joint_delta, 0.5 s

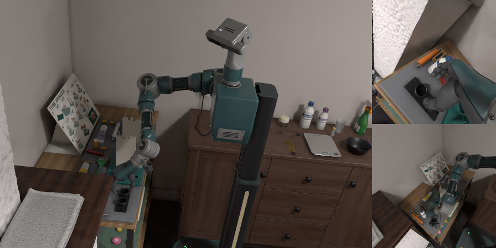R joints 78 8 -117 103 30 -67 99, 445 140 101, 0 -1 -100, 94 34 0, 53, tips 15 13 125, 24 81 126, 6 81 126, -10 40 66, -21 39 59. Torso joints 775. Base. Camera 231 1333 1194, -1 -85 -52, -99 -5 10

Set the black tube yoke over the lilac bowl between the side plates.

R473505506485475516484499t500500500i500500500r500500500l500500500 B500500500
